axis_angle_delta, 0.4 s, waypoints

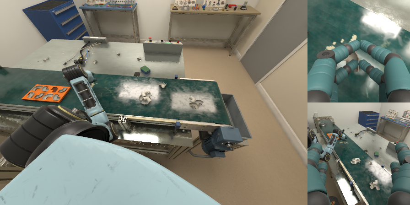R 367 -214 532, 17 97 -16, 98 -16 9, 112, tips 19 -66 131, 19 66 131, -19 66 131, -19 -66 131. L 344 653 98, 38 57 -73, 83 -56 0, 0, tips 19 8 131, 19 -5 131, -19 -8 130, -19 7 130. Base. Head 30 55. Camera 115 36 559, 50 29 -82, 50 -87 0

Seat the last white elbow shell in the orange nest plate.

right position: 0.0 0.0 0.0; rotation: -0.72 -0.51 -0.47 0.1
left position: -8.2 10.3 0.0; rotation: 0.01 -0.01 -1.00 23.4; thumb: 0.0 -0.3 -0.2; index: 0.0 0.5 -0.3; middle: 0.0 0.2 0.0; ring: 0.0 -0.2 -0.1
base: 0.0 -0.1 0.0
head: 0.1 -0.1
